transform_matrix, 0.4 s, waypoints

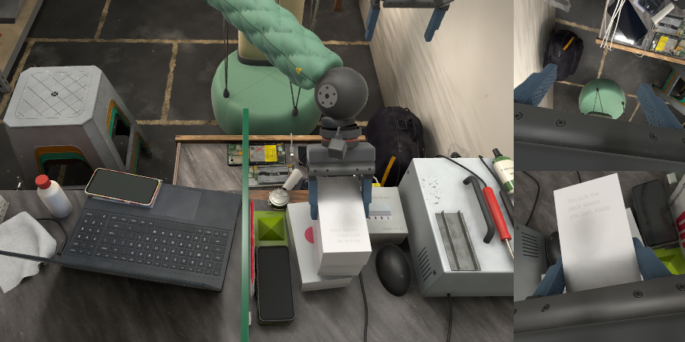R 1098 70 227, 64 4 -77, 0 -100 -5, 79. L 763 210 356, 0 0 -100, 0 -100 0, 110. Camera 1482 -93 894, -58 2 -82, 1 100 2
right matrix: 0.767 0.004 0.642 1.098 -0.030 -0.999 0.042 0.070 0.641 -0.052 -0.766 0.227; gripper: 0.079
left matrix: 1.000 0.000 -0.002 0.763 0.000 -1.000 0.000 0.210 -0.002 0.000 -1.000 0.356; gripper: 0.110

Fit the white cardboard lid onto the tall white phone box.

right matrix: 0.763 0.003 0.646 1.099 -0.005 -1.000 0.010 0.071 0.646 -0.011 -0.763 0.219; gripper: 0.077
left matrix: 1.000 0.000 -0.001 0.763 0.000 -1.000 0.001 0.209 -0.001 -0.001 -1.000 0.356
